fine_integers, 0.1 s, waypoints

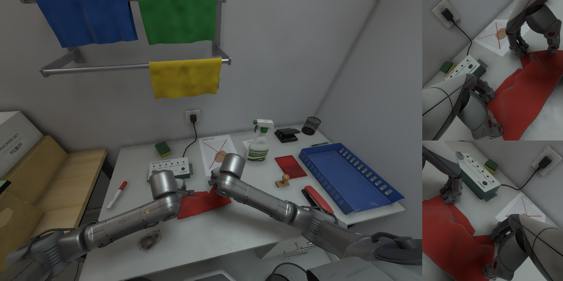R 492 -129 755, -25 -5 -97, 94 20 -26, 55, tips 13 15 134, 25 85 135, 6 86 136, -11 87 132. L 467 52 756, -25 6 -97, -94 20 26, 56, tips 13 -15 134, 25 -87 135, 7 -87 135, -11 -87 131. Base. Head -11 43. Camera 134 -16 1412, 72 -15 -68, -20 -98 0
49236,-12905,75466,-18600,-23051,2974,5465,1277,1500,13371,2540,8526,13545,641,8645,13552,-1107,8690,13150,46692,5235,75572,18654,-23006,-3066,5570,1268,-1476,13426,2519,-8657,13537,680,-8674,13525,-1128,-8683,13141,0,0,0,-1999,7493

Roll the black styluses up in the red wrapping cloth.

50012,-13466,75291,-18622,-23014,3061,5670,1233,1511,13367,2540,9126,13545,638,8664,13556,-1103,8707,13152,47709,5352,75498,18697,-23033,-3035,5722,1234,-1492,13425,2418,-9121,13536,677,-8693,13529,-1123,-8778,13141,54,23,4,-2097,7458
